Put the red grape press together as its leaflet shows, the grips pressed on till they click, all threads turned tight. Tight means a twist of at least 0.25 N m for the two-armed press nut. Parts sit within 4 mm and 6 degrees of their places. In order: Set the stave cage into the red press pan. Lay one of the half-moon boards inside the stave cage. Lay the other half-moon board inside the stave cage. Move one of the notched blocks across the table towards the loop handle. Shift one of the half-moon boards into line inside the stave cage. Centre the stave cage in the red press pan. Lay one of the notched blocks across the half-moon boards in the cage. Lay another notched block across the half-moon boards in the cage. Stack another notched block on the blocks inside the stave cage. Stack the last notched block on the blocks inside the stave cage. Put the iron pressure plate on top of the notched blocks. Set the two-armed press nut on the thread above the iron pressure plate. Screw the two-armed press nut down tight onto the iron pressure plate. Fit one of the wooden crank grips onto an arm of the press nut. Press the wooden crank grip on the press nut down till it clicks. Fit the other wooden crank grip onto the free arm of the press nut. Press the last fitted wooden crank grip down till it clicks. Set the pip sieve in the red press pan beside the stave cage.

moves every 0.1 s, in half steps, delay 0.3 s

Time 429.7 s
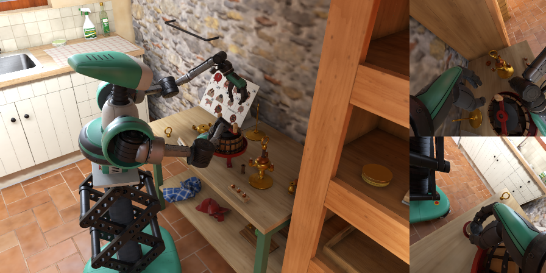C533 R496766626502600500412502547033t515522624i524570625m506570625r490542556l478541551e495704540 L536694636500600500413500550029t515475625i524431625m507431625r490460566l478461560e450693669

R498508501
R499508498
hold
hold
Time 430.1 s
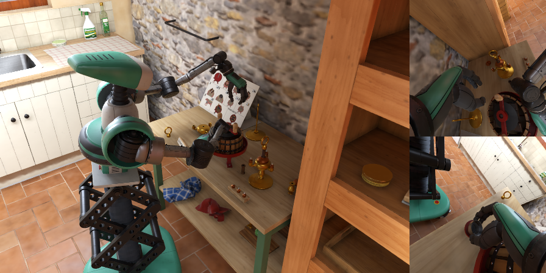C533 R496768626502600500412502547033t514522624i524570625m506570625r490542556l478541551e494706540 L536694636500600500413500550029t515475625i524431625m507431625r490460566l478461560e450693669

hold
R501502497
R501500497t501511498i499494499m500495498r500501499
Rt500504500i500498500m500498500r500501500
R500500500t500499500i500501500m500501500r500499500
Rt500499500i500501500m500501500r500499500
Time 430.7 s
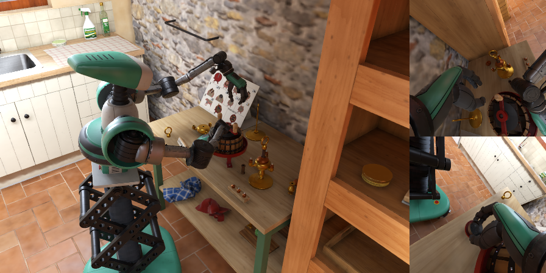C533 R496769626502600500412502547034t515521624i524570625m506569625r490542556l478541551e494706540 L536694636500600500413500549029t515475625i524431625m507431625r490460566l478461560e450693669

Rt500499500i500502500m500502500
Rt500498500i500503500m500503500
Rt500495500i500506500m500507501r500500502l500499501
Rt500496500m500509501r500499504l501498503
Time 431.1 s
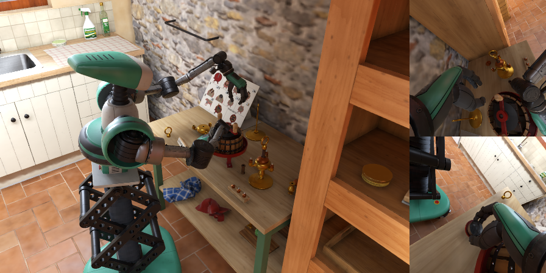C533 R496769626502600500412502547037t515519625i524571625m506570625r490541556l478541551e494706540 L536694636500600500413500550029t515475625i524431625m507431625r490460566l478461560e450693669

Rt500498500m500508501r500501505l501498505
Rm500503500r500499506
R500494500t500501500m500499500
R500472500r500498503l500500502
